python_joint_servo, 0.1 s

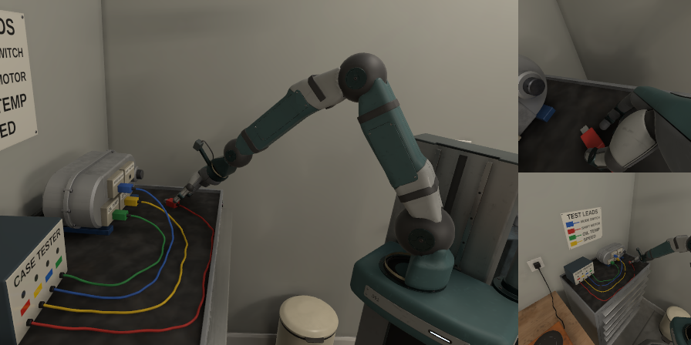R joints 73 27 108 2 77, 283 -590 23, 70 -26 -67, -58 -75 -31, 20, tips 15 23 124, 15 72 126, 7 44 74. Torso joints 601. Base. Camera 785 216 448, -67 -66 -33, -72 69 9
arm.servo_j([1.266, 0.463, 1.886, 0.033, 1.347])
arm.gripper.move(0.020)
arm.move_thumb(0.015, 0.023, 0.124)
arm.move_index(0.015, 0.072, 0.126)
arm.move_middle(0.007, 0.044, 0.074)
torso.move(0.601)
base.move(0.000, 0.000, 0.000)

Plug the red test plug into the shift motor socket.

arm.servo_j([1.254, 0.469, 1.983, -0.200, 1.367])
arm.gripper.move(0.014)
arm.move_thumb(0.015, 0.027, 0.124)
arm.move_index(0.015, 0.067, 0.125)
arm.move_middle(0.007, 0.044, 0.073)
